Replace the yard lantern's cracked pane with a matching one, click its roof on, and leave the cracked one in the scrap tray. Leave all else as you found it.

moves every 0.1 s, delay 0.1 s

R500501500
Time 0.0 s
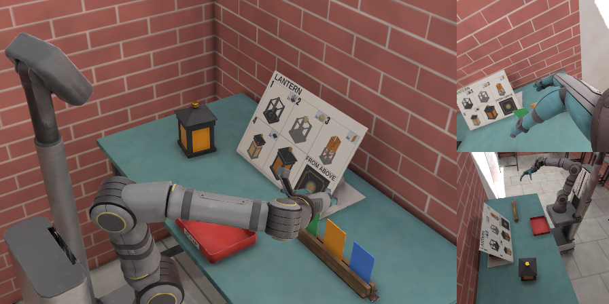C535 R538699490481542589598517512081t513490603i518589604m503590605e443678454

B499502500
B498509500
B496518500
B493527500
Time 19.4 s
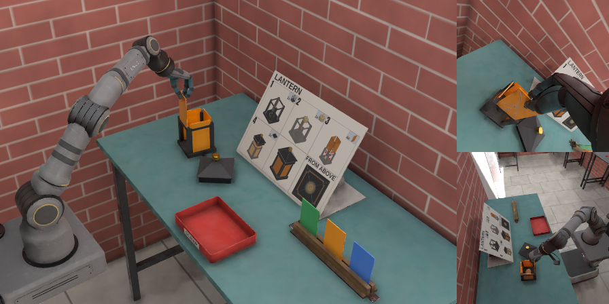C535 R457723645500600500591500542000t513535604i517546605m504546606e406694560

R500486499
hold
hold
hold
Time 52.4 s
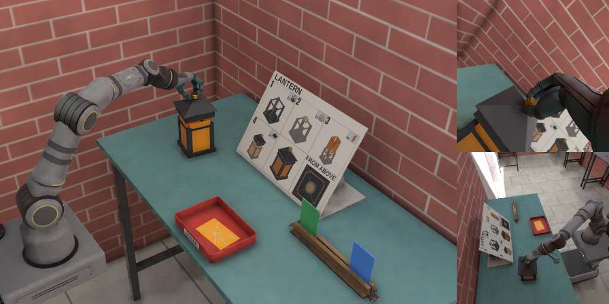C535 R466727650529593522573463558017t513526605i518552605m503557605e401687552

R501515498
R500517499
R500518499
R500517500
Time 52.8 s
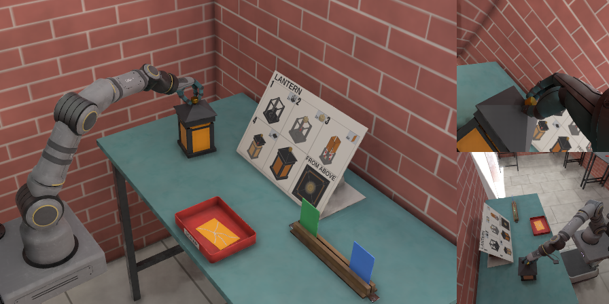C535 R466732649529593522573463558017t513526605i518552605m503557605e400687552

R500512499
hold
hold
R500502500499499500500
hold
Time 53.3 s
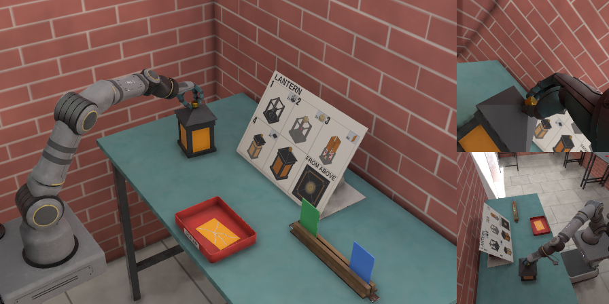C535 R466735649529593522573463558016t513526604i518553606m503557605e400687552

hold
R500502500500500500500
R500504500
R500507500
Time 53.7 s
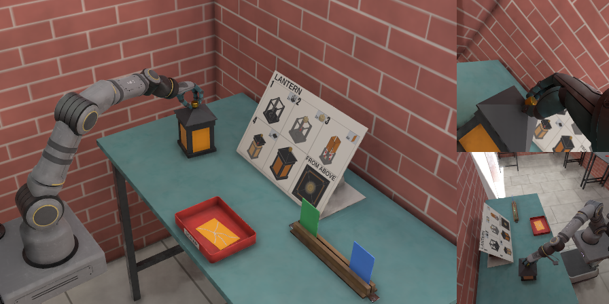C535 R466735649529593522573464558016t513526604i518553606m503558605e401687552

R501511500
R501514500
R501515500t503512497i499490497m501492498
hold
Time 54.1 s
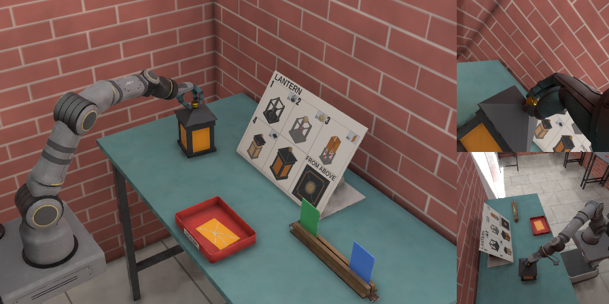C535 R465736649529593522572463558016t512528603i518554606m503560606e400687553

Rt502511497m501492498
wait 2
R504508500
R504503500
R504499500
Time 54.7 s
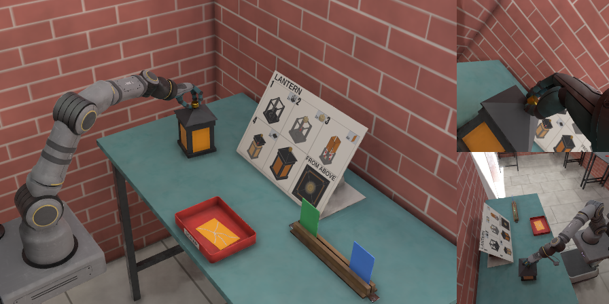C535 R465736649529593522572463559015t511530603i518553606m503561606e400687553

R504496500
R503495499
hold
hold
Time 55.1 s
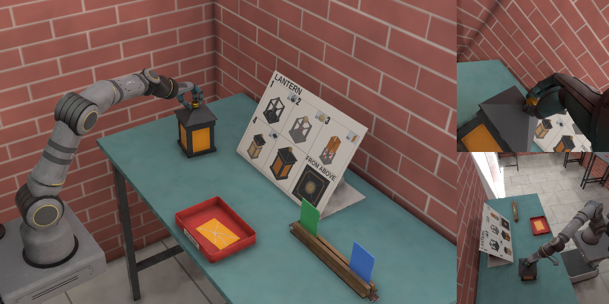C535 R465736650529593521573464559015t511528604i518551605m503559606e401687553

R501497499t502514495i499493498m500494498
hold
hold
hold
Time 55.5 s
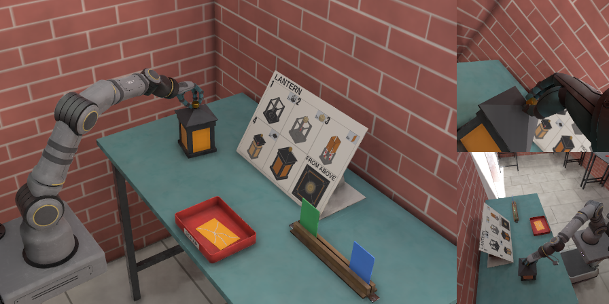C535 R466735649529593521573464559013t512528604i518549605m503559606e401687552

hold
R501502499t499507498i500498499m501495498
R500503499t499501500i500499500m500499500
Rt500499500i500501500m500501500
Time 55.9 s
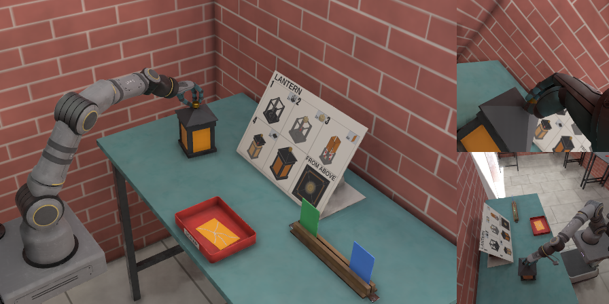C535 R466735650529593522573464558009t514531603i518548605m503559606e400687552

R501501498t499498500i500502500m500501500
R501491498t499497500i500502500m500502500
R500478498t499497500i500503500m500502499
R496467495t499491500i500510500m500506499
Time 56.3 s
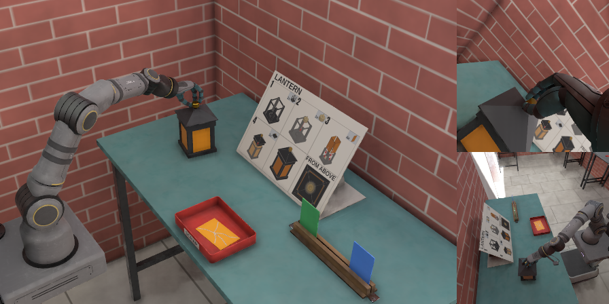C535 R465734650529593522573464558014t514529603i518551605m503561607e400687552

R490462491501500499500t499484501i500516500m500510499
R480461484502500498500t499481501i500519500m500513499
R472464478503500498500t499480501i500518500m500515500
R471470477503500498500t500481500i500517500m500516500
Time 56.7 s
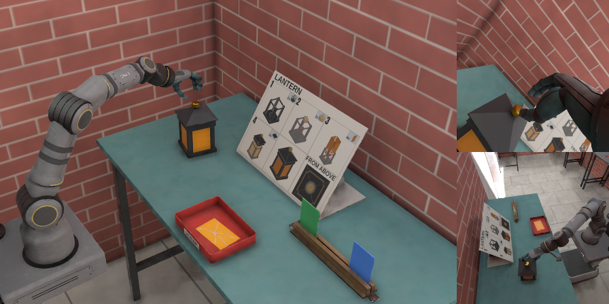C535 R463722647530593523572462558041t513515604i518566605m503571606e397684549

R476477480502500498500t500482499i500514500m501514500
R484487488t500487498i500509499
Ri500506499
Ri500504499
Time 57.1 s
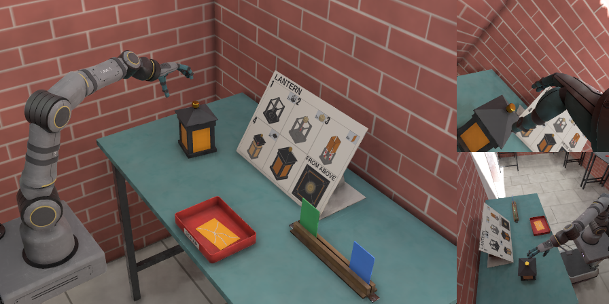C535 R455713640532591526571459557081t513493604i518585605m504589606e386679542

R500501499
hold
hold
hold
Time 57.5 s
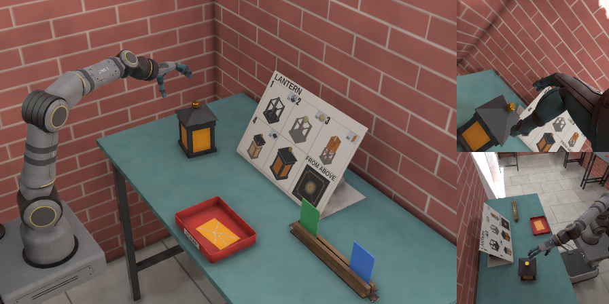C535 R454713640532591525571459557081t512490603i518589604m504589606e385679541

hold
hold
hold
hold
